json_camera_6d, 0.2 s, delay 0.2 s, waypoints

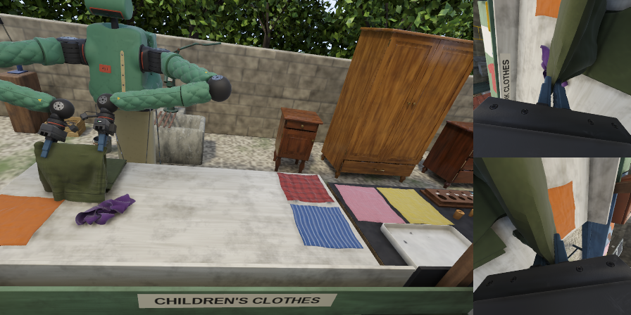R -796 -10 1006, -19 96 -19, 14 -16 -98, 10. L -585 -38 1042, -4 98 -17, -14 16 98, 6. Base. Camera 1565, 12 -87 -48
{"right": {"position": [-0.796, -0.010, 1.006], "rotation": [0.971, 0.216, 0.106, 0.143, -0.162, -0.976], "gripper": 0.010}, "left": {"position": [-0.585, -0.038, 1.042], "rotation": [-0.988, -0.068, -0.135, -0.145, 0.163, 0.976], "gripper": 0.006}, "base": [0.000, 0.000, 0.000]}

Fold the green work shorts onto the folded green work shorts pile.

{"right": {"position": [-0.800, -0.014, 1.036], "rotation": [0.972, 0.215, 0.094, 0.149, -0.257, -0.955], "gripper": 0.006}, "left": {"position": [-0.589, -0.040, 1.075], "rotation": [-0.988, -0.065, -0.137, -0.149, 0.258, 0.955], "gripper": 0.007}, "base": [0.000, -0.001, 0.000]}
